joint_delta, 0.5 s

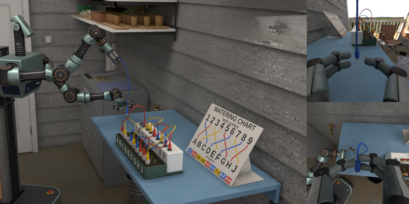R joints 87 -14 59 13 -112 76, 690 -32 420, 47 35 -81, 60 -80 0, 6, tips 0 -13 129, 12 9 130, -12 11 130. L joints 39 -1 61 75 -63 12, 730 31 107, 49 -86 -14, -87 -48 -6, 28, tips 0 23 130, 12 -22 130, -12 -22 131. Torso joints 659. Base. Camera 1216 -2250 842, -13 95 -28, 99 14 2

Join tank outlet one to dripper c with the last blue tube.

R500500501500499500494t500512492i500491494m500489494 L565462377495540440501t500500500i500500500m500500501 B500500500
